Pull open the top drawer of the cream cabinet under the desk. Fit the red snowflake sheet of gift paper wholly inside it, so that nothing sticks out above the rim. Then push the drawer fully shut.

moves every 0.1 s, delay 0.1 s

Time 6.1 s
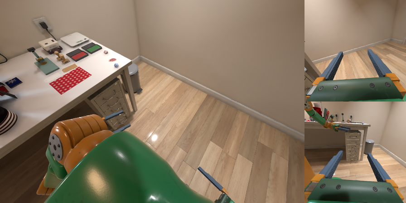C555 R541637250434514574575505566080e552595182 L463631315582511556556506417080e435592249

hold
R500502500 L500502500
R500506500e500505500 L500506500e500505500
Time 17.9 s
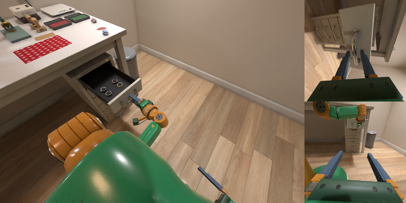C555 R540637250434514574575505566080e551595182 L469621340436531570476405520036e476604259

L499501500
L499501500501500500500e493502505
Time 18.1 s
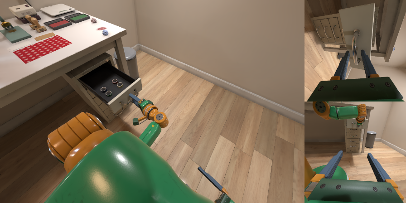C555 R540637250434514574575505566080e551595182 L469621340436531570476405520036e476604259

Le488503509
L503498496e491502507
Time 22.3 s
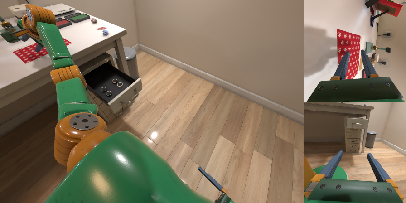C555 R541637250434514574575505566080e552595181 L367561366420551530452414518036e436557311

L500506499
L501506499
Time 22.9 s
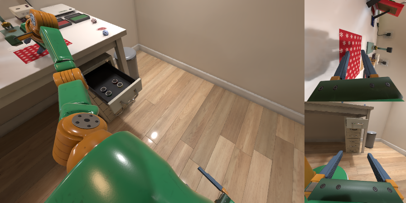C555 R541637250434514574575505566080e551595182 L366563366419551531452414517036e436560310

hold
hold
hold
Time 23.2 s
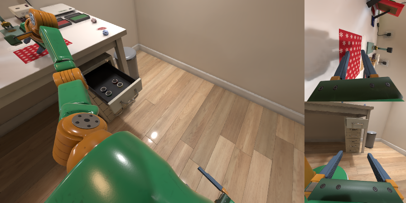C555 R541637250434514574575505566080e552595181 L367563366419551530452414517036e437559310

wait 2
L501501499
L502501499499503499500
L504501500499507499500
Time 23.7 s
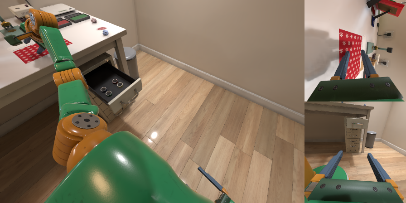C555 R541637250434514574575505566080e552595181 L367563366419551531452414517036e437560310

L507502500499511499500
L510502499499515498500
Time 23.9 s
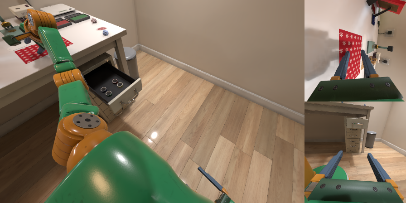C555 R541637250434514574575505566080e551595181 L367563366421552534453414520036e436561310

L511502498498517498500
L511503498498518498500
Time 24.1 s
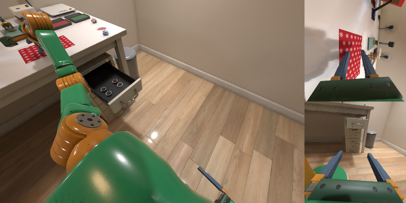C555 R541637250434514574575505566080e551595182 L370563366427552544455415527036e437566309

L512503499498518498500
L512503499498518498500
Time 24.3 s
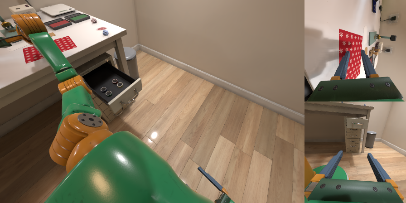C555 R541637250434514574575505566080e551595182 L372563366432553551457415532035e437567309

L512503499498518498500
L513503499498518498500
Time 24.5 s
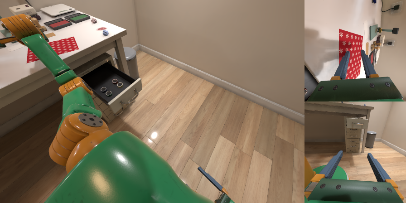C555 R541637250434514574575505566080e551595182 L374563366440554559461416538035e436568308

L513503499498519498500
L513503499498519498500
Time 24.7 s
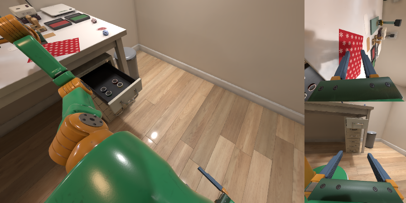C555 R541637250434514574575505566080e551595182 L377563366448555565466416543035e436568308

L513503499497518498500
L513503499497518499500
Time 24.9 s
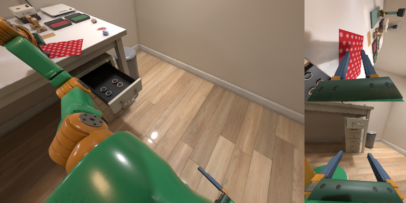C555 R541637250434514574575505566080e551595182 L379563366458556571472417548035e435567307

L513503499498519499500
L513503499498518499500
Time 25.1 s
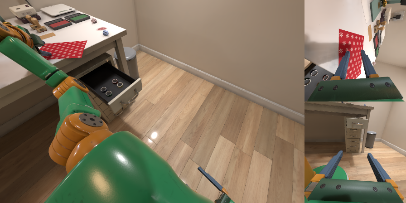C555 R541637250434514574575505566080e551595182 L382563365468557575478418553035e433566307

L512502499498516499500
L510502500498513499500
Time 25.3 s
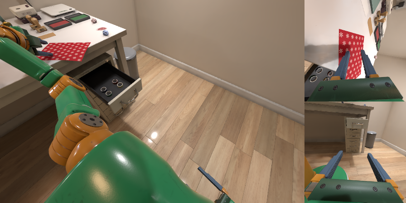C555 R541637250434514574575505566080e551595182 L384563365478558578485419556035e432564306

L507503500498508499500
hold
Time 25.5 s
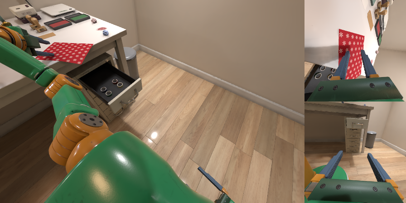C555 R541637250434514574575505566080e552595182 L387563365486559580490419558035e431562305

hold
hold
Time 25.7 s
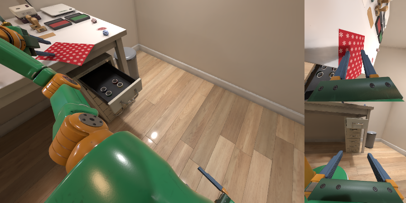C555 R541637250434514574575505566080e551595182 L387563365488559579491420559035e430562305

L500495499501498500500
L500489498502494501500
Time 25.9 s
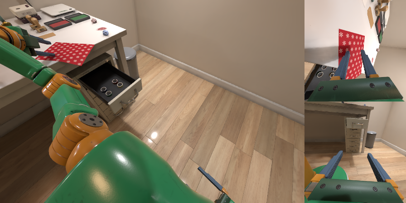C555 R541637250434514574575505566080e551595182 L387563365488559579491420559036e430562305

L499489498504489503500
L499494499505485504500
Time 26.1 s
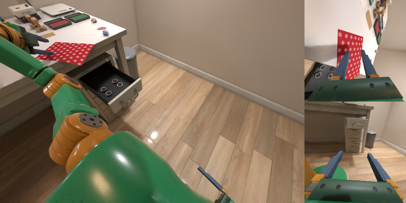C555 R541637250434514574575505566080e552595181 L387560364482558580489418557036e431562305

L502498501506483504500
L505499502507482505500
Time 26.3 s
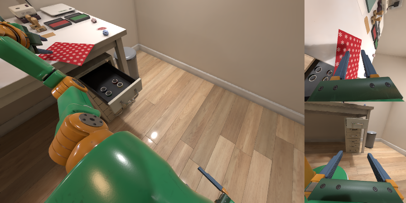C555 R541637250434514574575505566080e552595181 L387560364471554579485416552036e434566306

L512499503507483505500
L518498505507483505500
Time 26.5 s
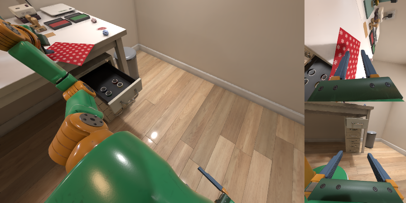C555 R541637250434514574575505566080e552595181 L388560365458549577481413545036e438571307

L525497506507484505500
L530496507508484505500
